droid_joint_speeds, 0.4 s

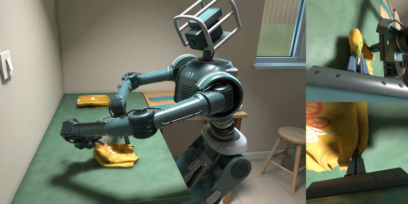R joints 76 16 -93 94 89 -87 76, 376 -7 21, -22 -1 -98, 3 -100 1, 3. L joints 79 18 -96 49 139 -87 -62, 501 48 68, -49 -61 -62, -83 12 55, 7. Torso joints 316. Base. Camera 436 1079 616, -15 -93 -33, -99 15 3

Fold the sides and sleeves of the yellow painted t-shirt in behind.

[-0.01, -0.12, 0.01, -0.09, 0.00, -0.01, 0.03, 0.97, 0.00, 0.00, 0.00, 0.00, 0.00, 0.00, 0.00, 0.95, 0.000, 0.000, 0.000, 0.000]
